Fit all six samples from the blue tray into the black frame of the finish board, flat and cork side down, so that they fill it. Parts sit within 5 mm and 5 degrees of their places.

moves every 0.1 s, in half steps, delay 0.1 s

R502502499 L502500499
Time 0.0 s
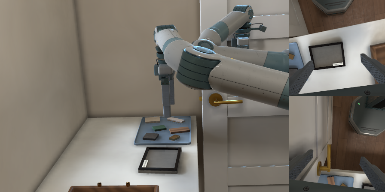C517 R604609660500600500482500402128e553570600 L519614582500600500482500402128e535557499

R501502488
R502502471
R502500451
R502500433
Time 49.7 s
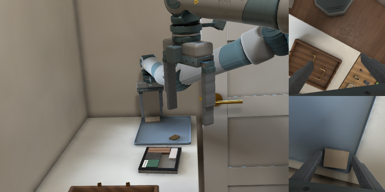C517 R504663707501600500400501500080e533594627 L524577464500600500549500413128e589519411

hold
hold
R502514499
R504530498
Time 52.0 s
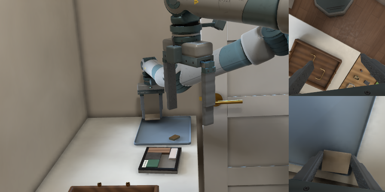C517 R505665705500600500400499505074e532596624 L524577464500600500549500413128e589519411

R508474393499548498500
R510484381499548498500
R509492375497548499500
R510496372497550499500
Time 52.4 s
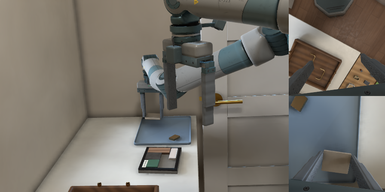C517 R505659689500600501405499531074e524598606 L523577464500600500549500413128e589519411

R509500371497550499500
R511500370499550498500
R510500368499548498500
R510500368499548498500
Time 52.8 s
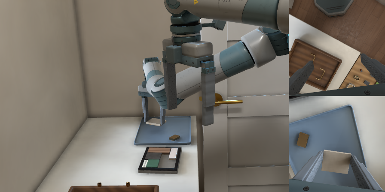C517 R506659669499600500417499556074e519599585 L523577464500600500549500413128e589519411

R509500371499548498500
R509500371499550498500
R509500371500550500500
R511500370500550500500
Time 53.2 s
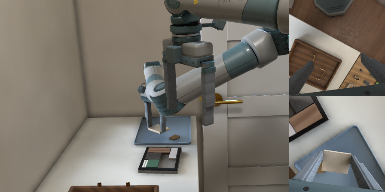C517 R508659647500600500436500577074e518597563 L524577464500600500549500413128e589519411

R511500370500548500500
R510500372499548498500
R509500371497548499500
R509500371497550499500
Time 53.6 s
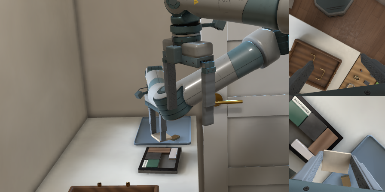C517 R509659623500600501463499593074e522591537 L524577464500600500549500413128e589519411

R509502371500550500500
R508506373500548500500
R508510382500548500500
R507516396500548500500
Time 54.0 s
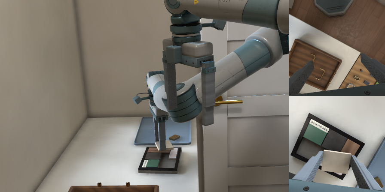C517 R510659604500600500487500599074e527587522 L524577464500600500549500413128e589519411

R507520418500544500500
R505522438500538500500
R505516463498524501500
R502510481
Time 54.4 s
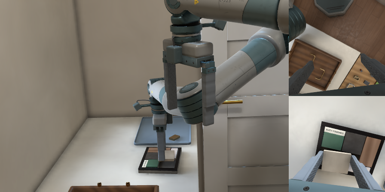C517 R511662589500600501513499599074e535584509 L524577464500600500549500413128e589519411

hold
R502502499499502498500
hold
hold
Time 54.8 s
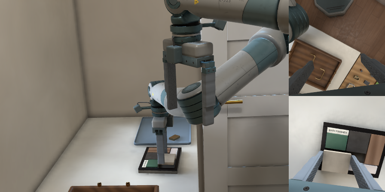C517 R511664587500600500518500598074e536584507 L524577464500600500549500413128e589519411

hold
R501504502
R501510502
R501516502
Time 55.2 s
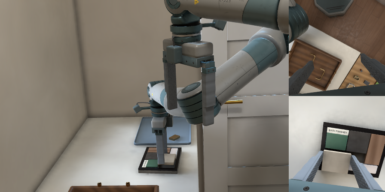C517 R511664587500600500519500598074e536583507 L524577464500600500549500413128e589519411

R503518501501500502500
R503518501
R503518501
R502514499
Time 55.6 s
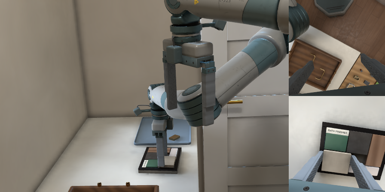C517 R511667587500600500519500598074e536585508 L524577464500600500549500413128e589519411

hold
hold
hold
hold
R502502499500500500510
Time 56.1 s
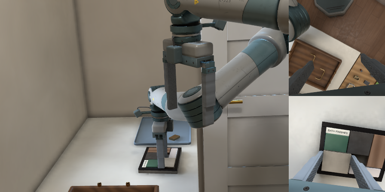C517 R511668587500600500519500598074e537586508 L524577464500600500549500413128e589519411

R502502499500500500509
hold
hold
R503492501
R503476501
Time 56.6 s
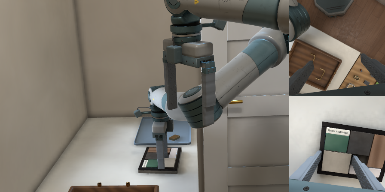C517 R511668587500600500519500598083e537586507 L524577464500600500549500413128e589519411

R504464509500504500500
R509462524500510500500
R513466549500516500500
R520472572500522500500
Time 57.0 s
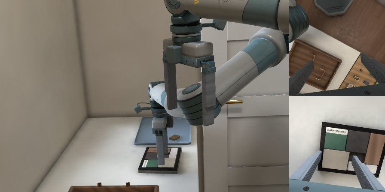C517 R511663589500600500522500598083e534583509 L524577464500600500549500413128e589519411

R524480592500524500479
R529488608500526500500e441500593
R531494618500526500500
R533498621500526500500
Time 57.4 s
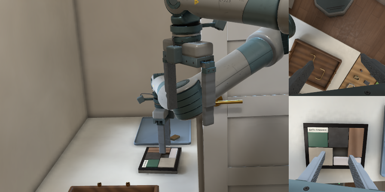C517 R514660602500600500533500594062e528583518 L524577464500600500549500413128e589519411

R533500621500526500500
R533500621500526500500
R534502623500526500500
R534504623500526500500
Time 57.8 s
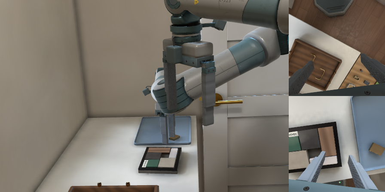C517 R519659622500600500547500588062e519585537 L524577464500600500549500413128e589519411

R534508619500526500500
R529512608500526500500
R525516590501524502500
R521520570503522501500
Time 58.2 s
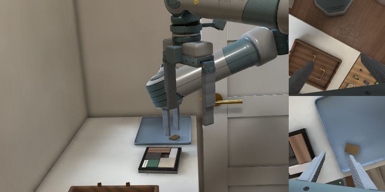C517 R525660641500600499560500580062e515587558 L524577464500600500549500413128e589519411

R514518546503518501500
R507512525
hold
hold
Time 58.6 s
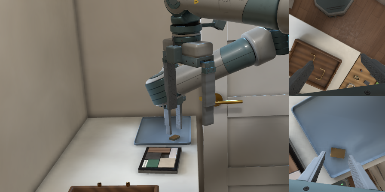C517 R527663651500600500568500573062e514589568 L524577464500600500549500413128e589519411

hold
hold
R502516499
R502532499
R502538499
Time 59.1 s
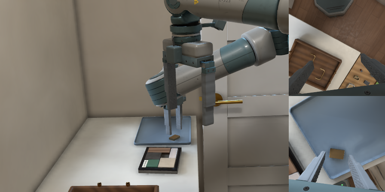C517 R527664651500600500568500573062e514589568 L524577464500600500549500413128e589519411

R503536501
R503524501
R502516499
R502508499
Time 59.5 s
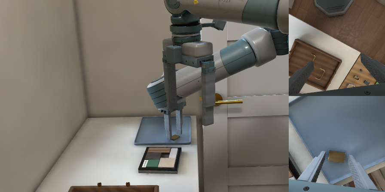C517 R527670651500600500568500573062e516593568 L524577464500600500549500413128e589519411

R502504499
hold
R503502501500500500473
hold
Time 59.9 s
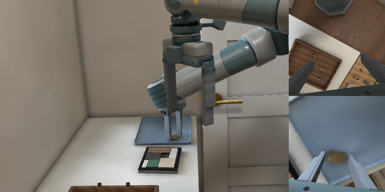C517 R527670651500600500568500573062e516593568 L524577464500600500549500413128e589519411

hold
R502500499
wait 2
R502484499
R503470497500498500500
R498456481500490500500
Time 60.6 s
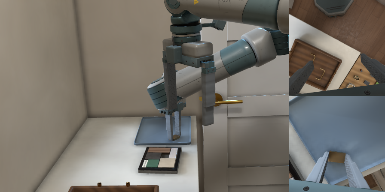C517 R527669651500600500568500573043e515592568 L524577464500600500549500413128e589519411

R493452459500482500500
R483456433500474500500
R478464409500468500500
R473474387498466501500
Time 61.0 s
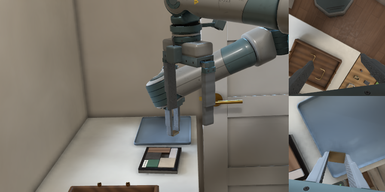C517 R526663646500600501562500578043e515589562 L524577464500600500549500413128e589519411

R468484372498464501500
R466496366500464500500
R465504364500464500500
R467510374500464500500
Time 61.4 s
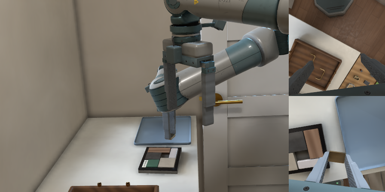C517 R519659624500600501543500590043e520586536 L524577464500600500549500413128e589519411

R471516388498466501500
R479522411498468501500
R485524432498474501500
R493518459500482500500
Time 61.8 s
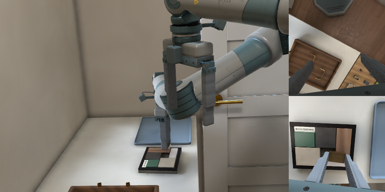C517 R515661607500600500527500596043e526586524 L524577464500600500549500413128e589519411

hold
R499504494
hold
hold
